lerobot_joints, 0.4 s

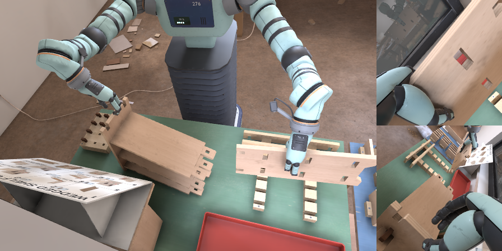R joints 90 30 -25 49 124 -131 3, 604 -124 1154, -4 -17 -98, 18 97 -17, 24, tips 12 21 104, 18 57 105, 4 58 105. L joints 60 45 -5 64 73 -99 30, 657 397 1045, 0 0 -100, -100 4 0, 6, tips 13 -27 104, 16 -47 105, 3 -46 104. Torso joints 266. Base. Camera 991 298 1692, -53 -26 -81, -23 96 -15
{"right_j1.pos": 90.3, "right_j2.pos": 29.8, "right_j3.pos": -25.2, "right_j4.pos": 48.6, "right_j5.pos": 123.5, "right_j6.pos": -131.0, "right_j7.pos": 2.5, "right_grip.pos": 30, "right_thumb_x.pos": 12.4, "right_thumb_y.pos": 21.1, "right_thumb_z.pos": 104.1, "right_index_x.pos": 17.8, "right_index_y.pos": 57.2, "right_index_z.pos": 105.1, "right_middle_x.pos": 3.5, "right_middle_y.pos": 58.0, "right_middle_z.pos": 105.1, "left_j1.pos": 59.8, "left_j2.pos": 45.4, "left_j3.pos": -5.1, "left_j4.pos": 64.1, "left_j5.pos": 73.2, "left_j6.pos": -98.9, "left_j7.pos": 30.4, "left_grip.pos": 8, "left_thumb_x.pos": 12.8, "left_thumb_y.pos": -27.4, "left_thumb_z.pos": 104.3, "left_index_x.pos": 16.4, "left_index_y.pos": -46.7, "left_index_z.pos": 104.7, "left_middle_x.pos": 2.6, "left_middle_y.pos": -45.8, "left_middle_z.pos": 104.1, "t1.pos": 265.7, "forward.pos": 0.0, "left.pos": 0.0, "turn_left.pos": 0.0}

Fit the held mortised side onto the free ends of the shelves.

{"right_j1.pos": 85.1, "right_j2.pos": 29.7, "right_j3.pos": -24.2, "right_j4.pos": 53.1, "right_j5.pos": 120.3, "right_j6.pos": -128.5, "right_j7.pos": 1.3, "right_grip.pos": 30, "right_thumb_x.pos": 12.4, "right_thumb_y.pos": 21.8, "right_thumb_z.pos": 104.2, "right_index_x.pos": 17.7, "right_index_y.pos": 57.5, "right_index_z.pos": 105.5, "right_middle_x.pos": 3.2, "right_middle_y.pos": 58.5, "right_middle_z.pos": 105.5, "left_j1.pos": 59.9, "left_j2.pos": 45.5, "left_j3.pos": -5.1, "left_j4.pos": 64.2, "left_j5.pos": 73.1, "left_j6.pos": -99.1, "left_j7.pos": 30.5, "left_grip.pos": 0, "left_thumb_x.pos": 13.6, "left_thumb_y.pos": -51.3, "left_thumb_z.pos": 94.4, "left_index_x.pos": 16.5, "left_index_y.pos": -33.3, "left_index_z.pos": 98.7, "left_middle_x.pos": 3.7, "left_middle_y.pos": -38.6, "left_middle_z.pos": 100.3, "t1.pos": 265.9, "forward.pos": 0.0, "left.pos": 0.0, "turn_left.pos": 0.0}
